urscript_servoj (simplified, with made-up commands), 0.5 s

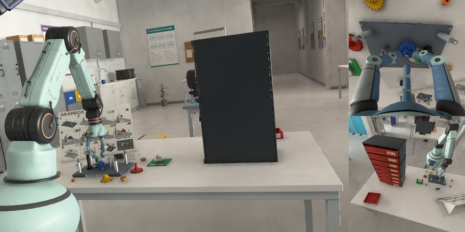R joints -30 27 110 -9 33 -49, 373 237 88, 0 0 -100, 6 100 0, 30, tips 0 -23 147, 19 11 146, -20 12 147. Torso joints 205. Base. Camera -524 -1008 472, 75 64 -16, 63 -77 -12
servoj([-0.5319, 0.4799, 1.9285, -0.1598, 0.5826, -0.8540])
rq_move(202)
set_thumb([0.000, -0.023, 0.147])
set_index([0.019, 0.011, 0.146])
set_middle([-0.020, 0.012, 0.147])
set_torso([0.205])
set_base([0.000, 0.000, 0.0000])

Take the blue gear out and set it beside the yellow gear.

servoj([-0.5341, 0.5400, 1.9231, -0.1902, 0.5330, -0.8210])
rq_move(198)
set_thumb([0.000, -0.024, 0.147])
set_index([0.021, 0.012, 0.147])
set_middle([-0.020, 0.011, 0.147])
